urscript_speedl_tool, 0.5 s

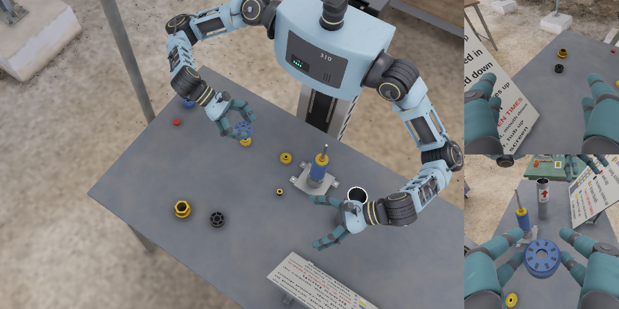R 4 1146 674, 76 50 -41, -48 0 -88, 45, tips 19 -31 131, 19 30 131, -19 32 131, -19 -31 131. L 198 1175 386, -86 50 2, 2 0 100, 112, tips 19 66 131, 19 -66 131, -19 -66 131, -19 66 131. Base. Camera 1477, -3 89 45, 100 3 0

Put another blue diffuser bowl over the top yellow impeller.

speedl(in_tool([0.000, 0.000, 0.001, 0.00, 0.00, 0.00]), a=5) # right
rq_move(154) # right
set_thumb([0.000, 0.000, 0.000]) # right
set_index([0.000, 0.000, 0.000]) # right
set_middle([0.000, -0.004, 0.000]) # right
set_ring([0.000, 0.000, 0.000]) # right
speedl(in_tool([0.000, 0.000, -0.001, 0.00, 0.00, 0.00]), a=5) # left
rq_move(0) # left
set_thumb([0.000, 0.000, 0.000]) # left
set_index([0.000, 0.000, 0.000]) # left
set_middle([0.000, 0.000, 0.000]) # left
set_ring([0.000, 0.000, 0.000]) # left
set_base([-0.024, 0.035, 0.000])
